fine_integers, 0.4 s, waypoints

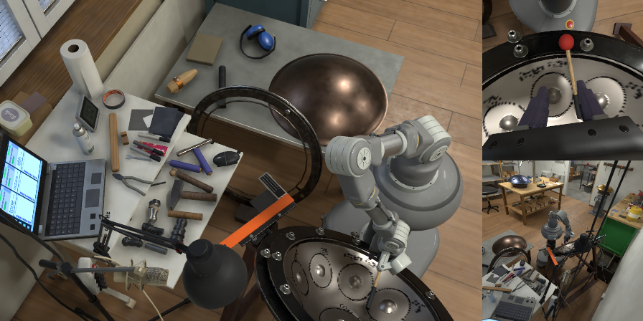R 220 193 723, -2 -5 -100, -69 72 -2, 46. Camera 828 650 2384, -17 -50 -85, -93 36 -3
21976,19276,72345,11566,-28801,629,4601

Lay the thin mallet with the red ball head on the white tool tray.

20443,20481,69353,11711,-29166,28,4601
